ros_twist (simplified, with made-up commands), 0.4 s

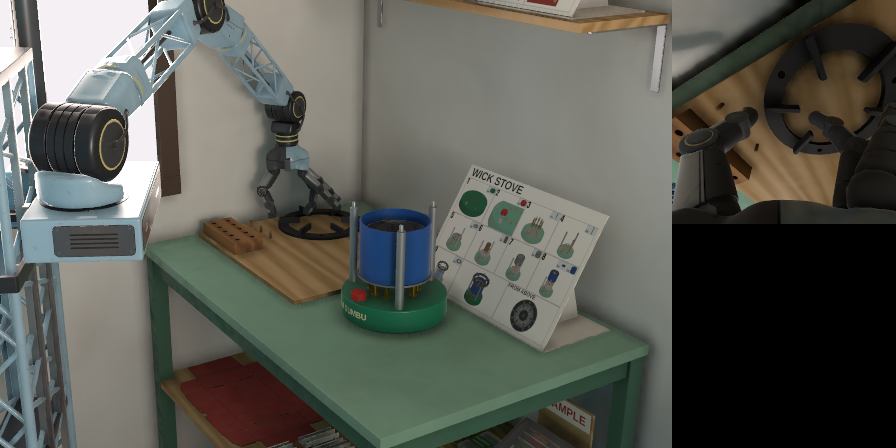R 455 733 862, 3 0 -100, 100 -4 3, 69, tips 0 -48 176, 30 125 157, 0 45 178, -30 124 157. Base. Camera 386 -1726 1717, 7 94 -34, 100 -8 1

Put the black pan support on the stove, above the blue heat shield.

twist: {linear: {x: 0.000, y: 0.000, z: -0.061}, angular: {x: 0.00, y: 0.00, z: 0.00}}
gripper: {position: 0.048}
thumb: {thumb_x: 0.000, thumb_y: 0.032, thumb_z: 0.000}
index: {index_x: 0.000, index_y: 0.000, index_z: 0.000}
middle: {middle_x: 0.000, middle_y: -0.030, middle_z: 0.000}
ring: {ring_x: 0.000, ring_y: 0.000, ring_z: 0.000}
cmd_vel: {linear: {x: 0.000, y: 0.000}, angular: {z: 0.000}}
